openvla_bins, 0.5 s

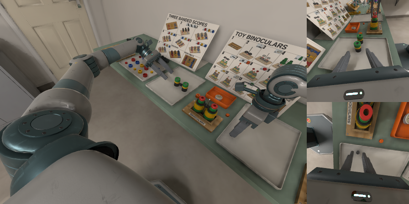R 345 120 500, 0 67 74, 76 -49 44, 34. L 93 -171 742, 73 68 5, -54 63 -56, 64. Base. Camera 496, 0 -67 -74

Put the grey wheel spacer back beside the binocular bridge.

128 142 143 128 128 128 67 128 128 128 128 128 128 128 128 128 128
